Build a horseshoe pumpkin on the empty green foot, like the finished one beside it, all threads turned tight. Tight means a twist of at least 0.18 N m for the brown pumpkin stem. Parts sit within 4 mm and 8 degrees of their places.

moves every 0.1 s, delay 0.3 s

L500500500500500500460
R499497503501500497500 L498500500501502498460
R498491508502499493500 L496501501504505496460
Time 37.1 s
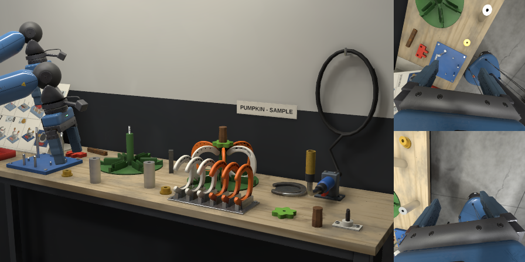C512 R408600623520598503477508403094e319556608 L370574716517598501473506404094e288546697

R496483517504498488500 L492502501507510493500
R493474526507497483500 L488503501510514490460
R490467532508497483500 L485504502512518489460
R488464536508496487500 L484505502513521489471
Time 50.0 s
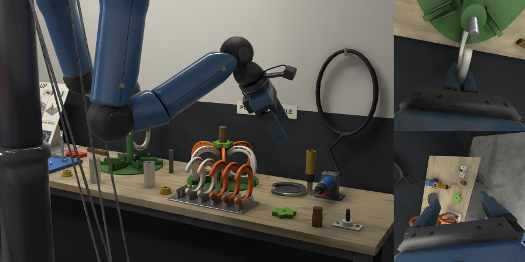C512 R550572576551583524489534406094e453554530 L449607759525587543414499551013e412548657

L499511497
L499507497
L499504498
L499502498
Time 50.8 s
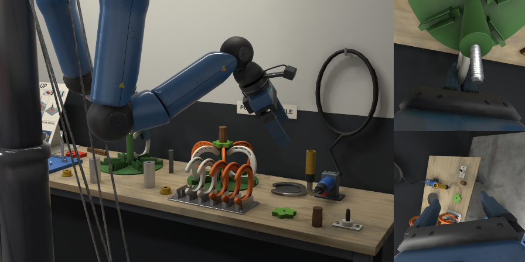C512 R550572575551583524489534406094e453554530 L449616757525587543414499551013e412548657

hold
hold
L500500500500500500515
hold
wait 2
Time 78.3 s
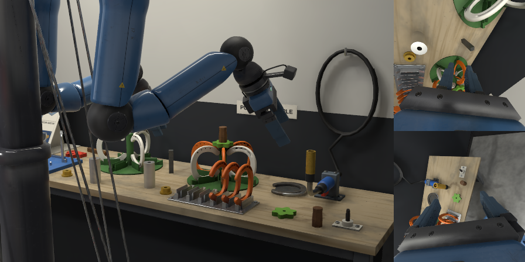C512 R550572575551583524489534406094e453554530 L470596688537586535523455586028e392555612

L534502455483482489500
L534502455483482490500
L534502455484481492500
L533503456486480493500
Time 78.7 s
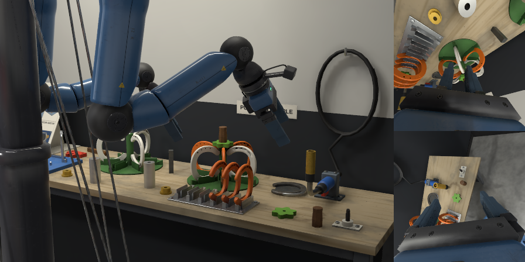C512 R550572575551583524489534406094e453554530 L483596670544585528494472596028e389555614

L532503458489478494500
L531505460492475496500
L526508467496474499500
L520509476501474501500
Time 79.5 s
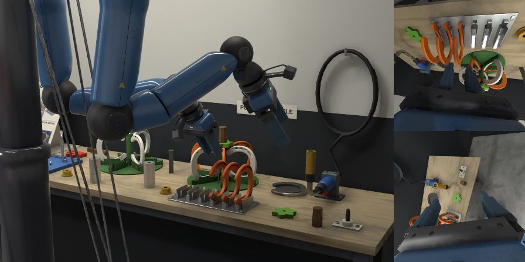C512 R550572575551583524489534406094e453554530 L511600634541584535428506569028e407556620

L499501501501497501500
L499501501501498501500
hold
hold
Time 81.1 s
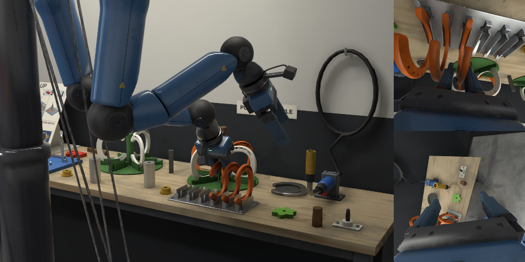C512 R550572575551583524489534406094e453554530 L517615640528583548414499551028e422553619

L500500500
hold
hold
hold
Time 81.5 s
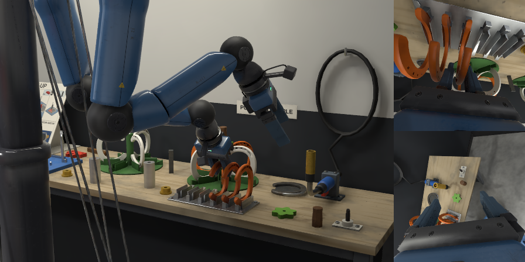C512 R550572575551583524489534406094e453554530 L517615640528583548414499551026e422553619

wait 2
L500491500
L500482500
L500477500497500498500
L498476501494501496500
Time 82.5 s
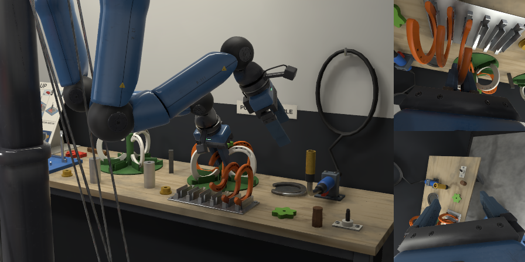C512 R550572575551583524489534406094e453554530 L517607640531584544415504552013e419554620

L468474530492496493500
L467477532495495495500
L468480535496494496500
L469483538498492497500
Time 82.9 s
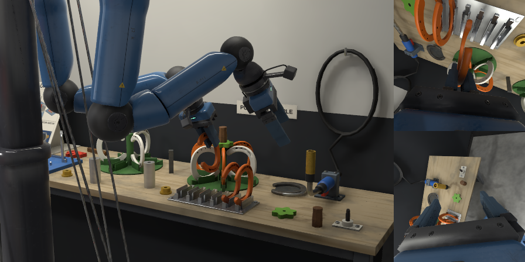C512 R550572576551583524489534406094e453554530 L508595649543586527417527549013e404556621

L469486540500491499500
L470489543500491500500
L471492545501490500500
L471493546502489501500
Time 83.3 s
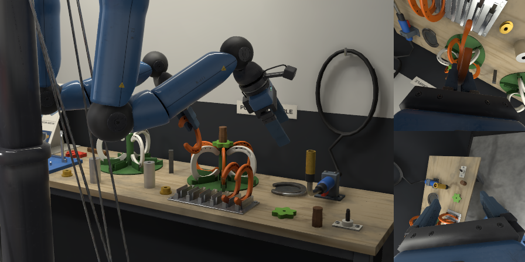C512 R550572575551583524489534406094e453554530 L493586664547584526415535539013e395556618

L471494546502489501500
L472494546502490501500
L472495546503490502500
L472496547503489502500
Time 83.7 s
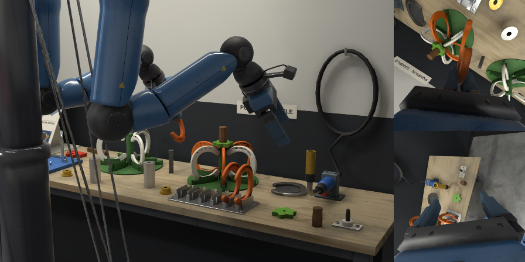C512 R550572576551583524489534406094e453554530 L480582684543584533410535526013e395556616

L472496547502489501500
L472496547502489501500
L471496547503489502500
L471497547503490502500
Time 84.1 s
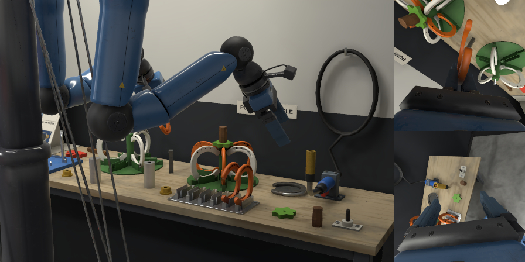C512 R550572575551583524489534406094e453554530 L468580704535583542407533514013e400556619

L471497546502490502500
L471498546502489502500
L471499546502489502500
L470501545501489503500
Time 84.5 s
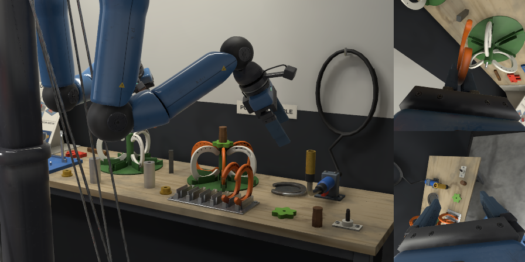C512 R550572576551583524489534406094e453554530 L455579725527582550405531500013e404556628

L469505543501488504500
L470510540501488505500
L473516531500489507500
L477523521498489508500
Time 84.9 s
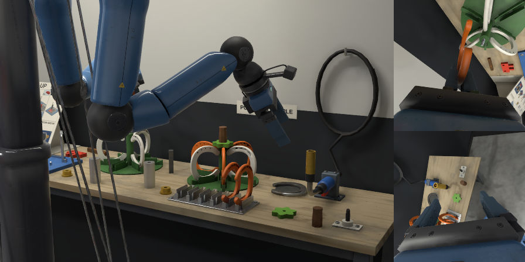C512 R550572576551583524489534406094e453554530 L441579745516582555405528485013e407554640

L483532510496489509500
L487538502494490509500
L493537497494491508500
L497531496494492507500
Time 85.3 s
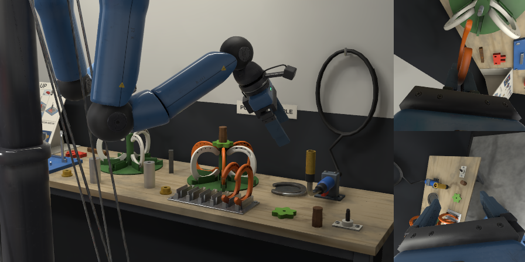C512 R550572576551583524489534406094e453554530 L430585758501583556407521471013e409551650

L499520496495495505500
L500511497497497503500
L500506498
L500503498499499501500
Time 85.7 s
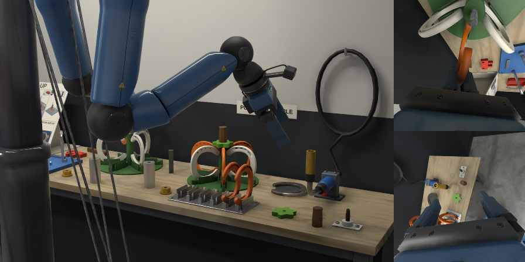C512 R550572576551583524489534406094e453554530 L425603759480586547411504455013e412548655

hold
hold
L500499500
hold
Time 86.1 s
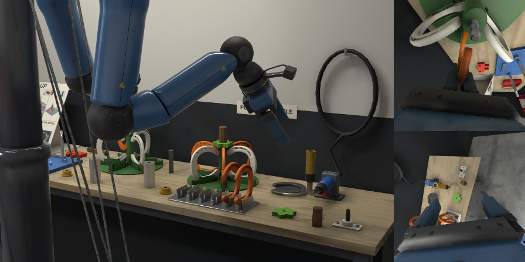C512 R550572576551583524489534406094e453554530 L425607758476587543412500452013e413547657

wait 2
L500505499
L501511498
L501514498
L501514498
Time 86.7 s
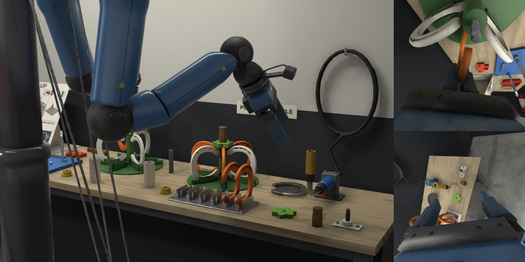C512 R550572576551583524489534406094e453554530 L425607758476587543412500452013e413547657

L501511498501500499500
L501508498
L501505498
hold
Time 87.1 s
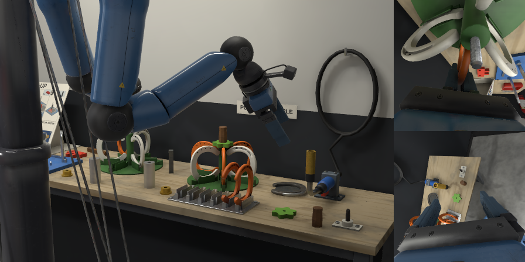C512 R550572576551583524489534406094e453554530 L425614758476587543413500452013e414547658

L501500498
hold
hold
L500499499500500500500
hold
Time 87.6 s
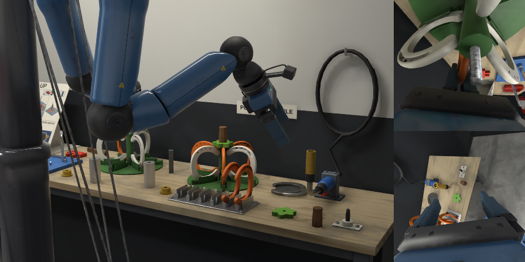C512 R550572576551583524489534406094e453554530 L425616758476587544412500452013e414547658

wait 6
L500499500500500500515
hold
hold
hold
hold
hold
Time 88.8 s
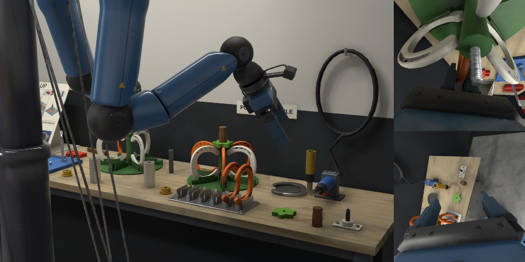C512 R550572575551583524489534406094e453554530 L425616758476586544412501452026e414547658

hold
L500499499
L502494495499500500500
L505487491
L506481490
L507479488500501499500
L509474485502506495500
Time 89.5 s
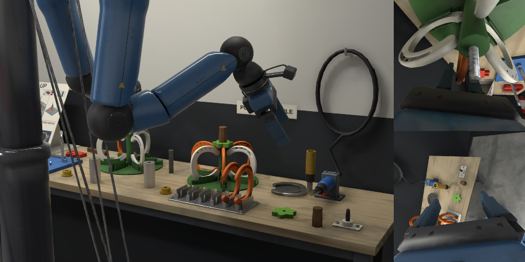C512 R550572576551583524489534406094e453554530 L425615757476587544412500452028e414548657

L511471480503512491500
L515470472503515489500
L521472465504517489500
L526479459503516490500
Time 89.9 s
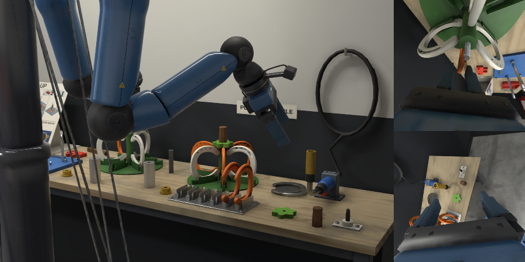C512 R550572576551583524489534406094e453554530 L429605751481587546411504455028e412551650

L529487457501515491500
L532493457500514493500
L533497458500513494500
L534500458499512495500
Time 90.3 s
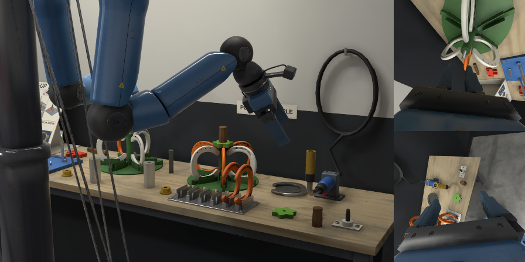C512 R550572575551583524489534406094e453554530 L436594739503586551405519475028e405555632

L534502457499511496500
L534502457499511496500
L534502457498511497500
L534503458497511497500
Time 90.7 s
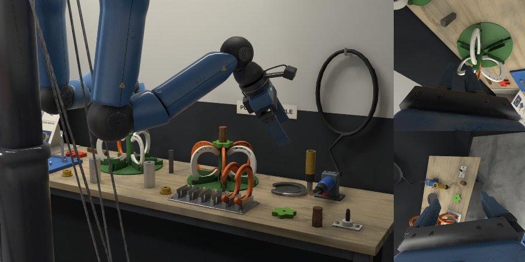C512 R550572575551583524489534406094e453554530 L452591717524584548404529497028e400556620

L534504458497511497500
L534503458498511498500
L534504457498511498500
L534504457497510498500
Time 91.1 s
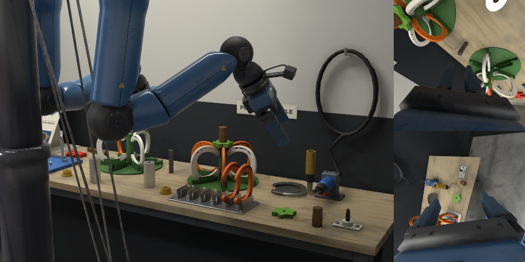C512 R550572575551583524489534406094e453554530 L467592698535584541406533512028e395555614

L533504457497510498500
L533503457498511498500
L534503457498510499500
L534504457498509500500
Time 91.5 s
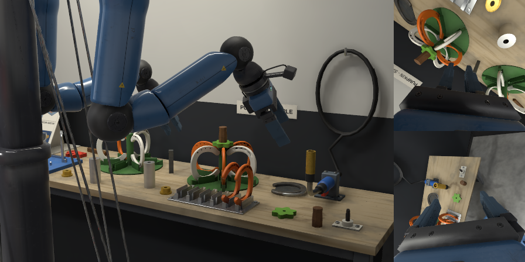C512 R550572575551583524489534406094e453554530 L481593680543584533410536525028e392555614

L533505458499509501500
L533504458500509501500
L533504458501508502500
L531506458503506505500
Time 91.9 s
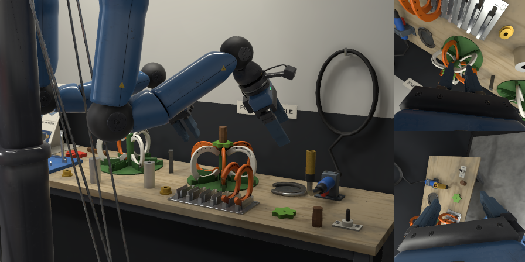C512 R550572575551583524489534406094e453554530 L496595661548584524415538537028e394556618

L530506460505505507500
L528507463508503509500
L525509468510501512500
L517509479510499512500
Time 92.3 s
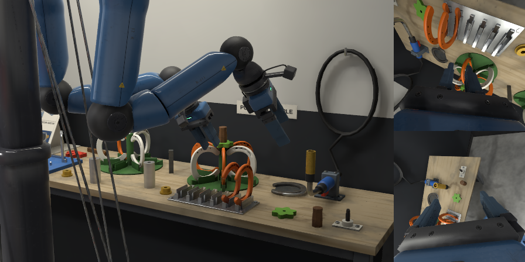C512 R550572575551583524489534406094e453554530 L510597642547586521418533548028e404556621

L509507490509498510500
L503505497507499508500
L500503500504499505500
L500501502502499503500
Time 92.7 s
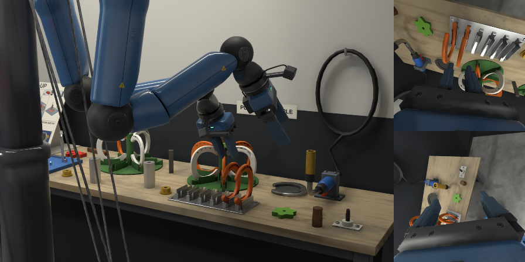C512 R550572575551583524489534406094e453554530 L520600629535589531416515553028e422553619

L500500501
L500500500
hold
hold
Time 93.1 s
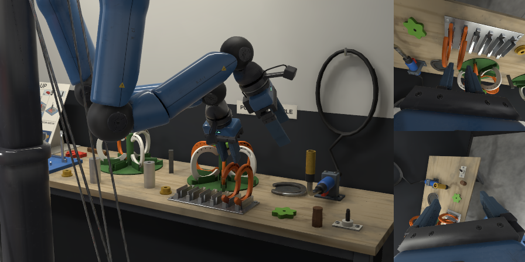C512 R550572575551583524489534406094e453554530 L522602628524588540414500551028e429552617

hold
L502507503501500500500
L504515507
L506521510
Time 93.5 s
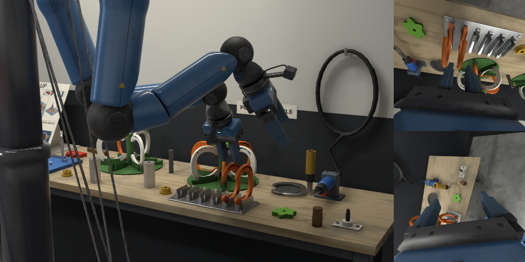C512 R550572575551583524489534406094e453554530 L522603628524588540414500551028e429552617

L507524511500501500500
L505521509
L503514506500500500500
L502507504
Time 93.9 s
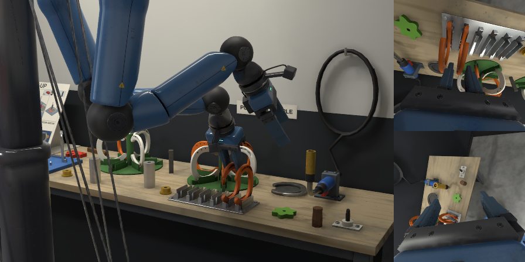C512 R550572575551583524489534406094e453554530 L523608631524588541414499551028e430551617

hold
hold
hold
L499500500500500500472
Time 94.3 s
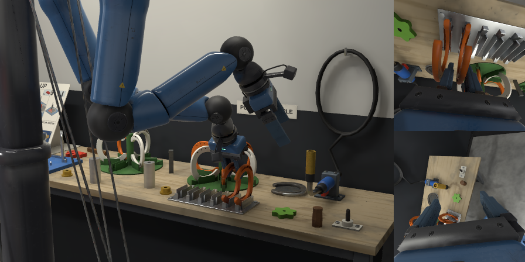C512 R550572575551583524489534406094e453554530 L525615634524588541414499552028e433550618

hold
hold
hold
hold
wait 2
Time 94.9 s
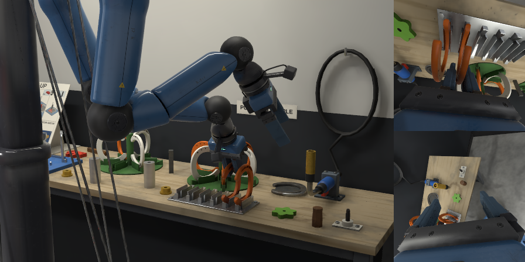C512 R550572575551583524489534406094e453554530 L525615634524588541414499552013e433550618

hold
L500491499
L500483499
L501478500499502498500
L499475501497506496500
L495473506495510494500
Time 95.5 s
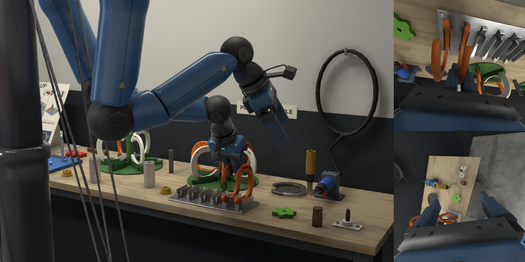C512 R550572575551583524489534406094e453554530 L525614634524588541414499552013e432550618

L489473512495514492500
L481471519496515492500
L474470526497514493500
L471472530499512496500
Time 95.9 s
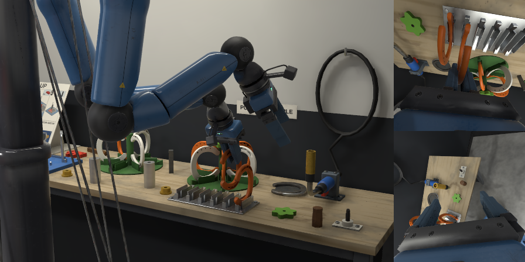C512 R550572575551583524489534406094e453554530 L524604635532588534419506559013e426553620

L470474531502510498500
L469476533504509500500
L469479535506508502500
L470483539507506503500
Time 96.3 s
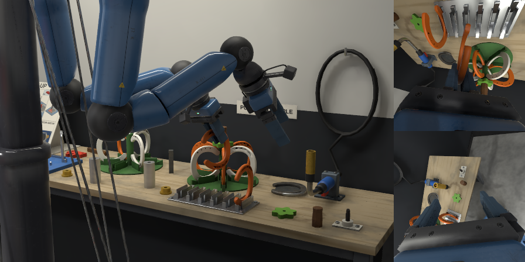C512 R550572576551583524489534406094e453554530 L514591646546586521435517574013e409556622

L471487542508505504500
L472492545509505504500
L474497547509505505500
L476503548509505505500
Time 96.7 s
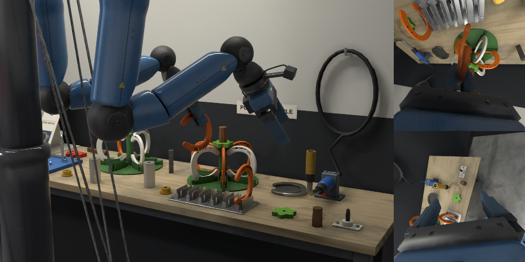C512 R550572575551583524489534406094e453554530 L500582661548585522445510583013e401556621

L478506548509504505500
L480510548509504506500
L482512548508505506500
L483514548507506505500
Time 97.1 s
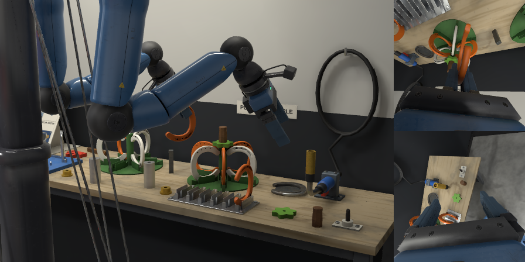C512 R550572576551583524489534406094e453554530 L488581682545585529452495588013e400556620

L482516548506506504500
L482518547504507504500
L482518545502508504500
L480519543500509504500
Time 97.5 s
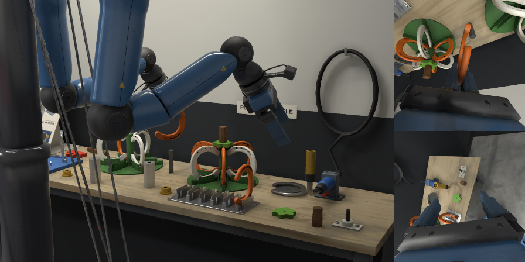C512 R550572575551583524489534406094e453554530 L480586703541584535460481590013e404556624

L479520541497510504500
L477521536492512504500
L477520528489514504500
L483517517489513503500
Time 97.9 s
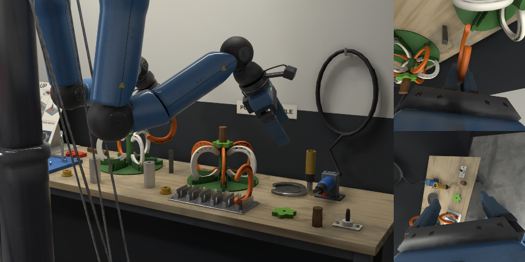C512 R550572575551583524489534406094e453554530 L471595723541585533473477594013e408555634

L490512508490510502500
L495507502492507501500
L498502499495505501500
L499500498497503501500
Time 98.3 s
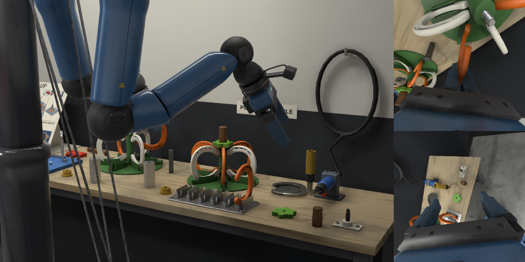C512 R550572576551583524489534406094e453554530 L463603735541590514491488599013e412549653

L499500499
hold
hold
hold
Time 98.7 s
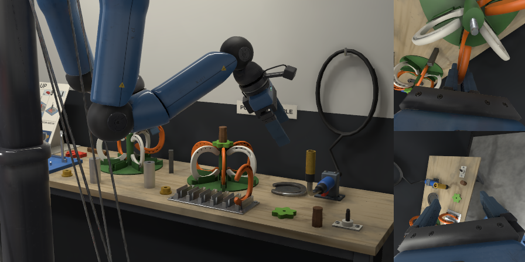C512 R550572576551583524489534406094e453554530 L461606736541591500502499600013e413546660

L499505499
L498512499
L497515500
L497514500
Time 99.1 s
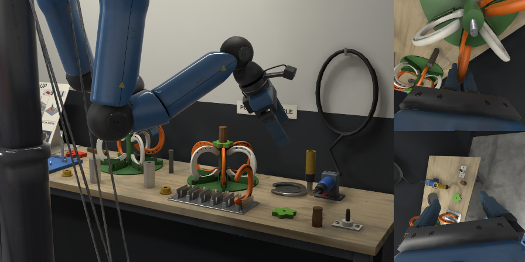C512 R550572576551583524489534406094e453554530 L461607736540591499502500600013e413546660

L497511500
L498508499
L498504499
L498502499
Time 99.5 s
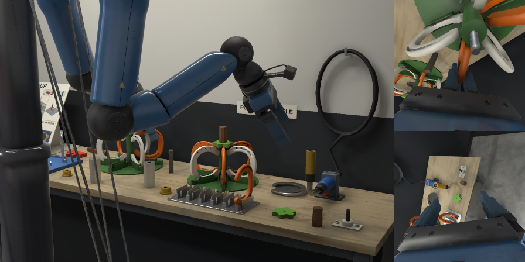C512 R550572576551583524489534406094e453554530 L460612736541591499502500600013e413546661

L498501500
hold
hold
hold
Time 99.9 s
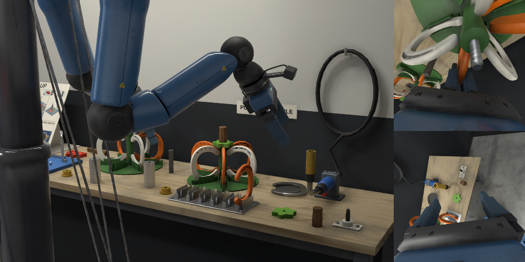C512 R550572575551583524489534406094e453554530 L460616736541591499502500600013e413546661

L499499500500500500500
hold
hold
L499499500
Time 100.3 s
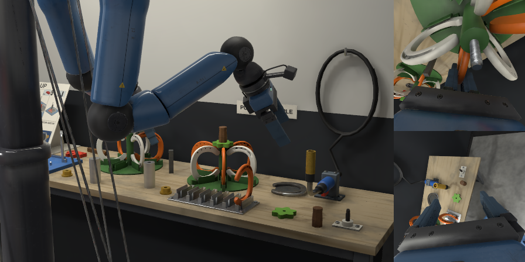C512 R550572575551583524489534406094e453554530 L460616736541591499502500600013e413546661

L499499500500500500500
hold
hold
hold
L500499500500500500500
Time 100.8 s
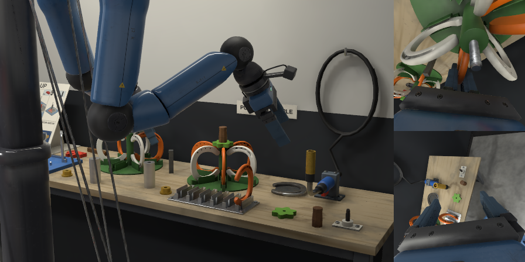C512 R550572575551583524489534406094e453554530 L460616736542591499502500600013e413546661

hold
hold
hold
L500500500500500500515
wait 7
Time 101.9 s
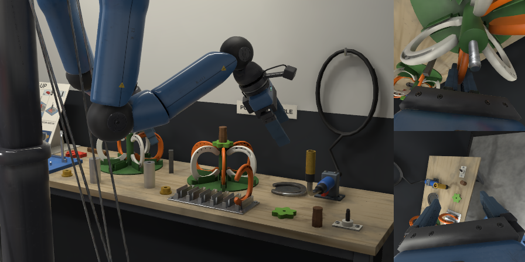C512 R550572575551583524489534406094e453554530 L460616736542591499502500600013e413545662

hold
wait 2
L495493499500500501500
L491485499
L490480499
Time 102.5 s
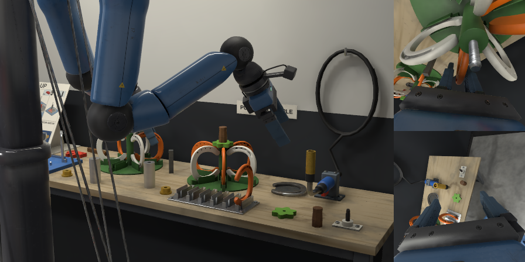C512 R550572575551583524489534406094e453554530 L460616736542591499502500600028e413546661

L491478500502499501500
L493478500507495501500
L497479497511489501500
L505481488513486500500
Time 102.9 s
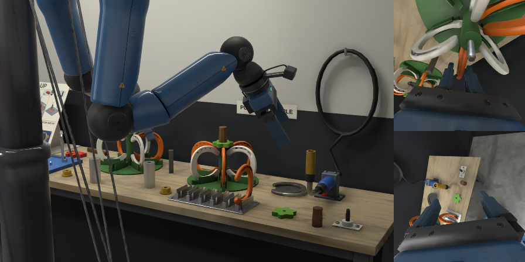C512 R550572576551583524489534406094e453554530 L457610736541591499502500600028e412547659

L514482480514485499500
L522486470511485498500
L527490462507486497500
L530494458504488496500
